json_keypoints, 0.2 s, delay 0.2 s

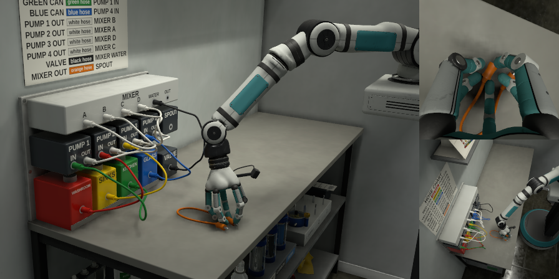R 440 505 18, -30 10 -95, 58 81 -9, 31, tips 0 -24 147, 25 -8 147, 14 20 146, -12 18 145, -20 -8 145. Base. Camera -110 1666 641, 45 -84 -29, -88 -48 3
{"arm": {"points": [475.9, 492.6, 131.8, 425.7, 484.3, 20.2, 455.0, 525.5, 15.5], "thumb": [0.0, -24.5, 146.8], "index": [25.0, -8.0, 146.9], "middle": [13.9, 19.5, 146.5], "ring": [-11.9, 18.0, 145.0], "little": [-19.7, -8.3, 145.1]}, "base": [0.0, 0.0, 0.000]}

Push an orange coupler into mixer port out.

{"arm": {"points": [474.1, 492.7, 123.0, 425.8, 487.2, 11.2, 450.2, 521.7, 7.1], "thumb": [0.0, -19.4, 144.9], "index": [20.2, -6.2, 145.1], "middle": [10.7, 14.7, 144.6], "ring": [-11.5, 15.8, 144.6], "little": [-18.1, -5.5, 144.9]}}
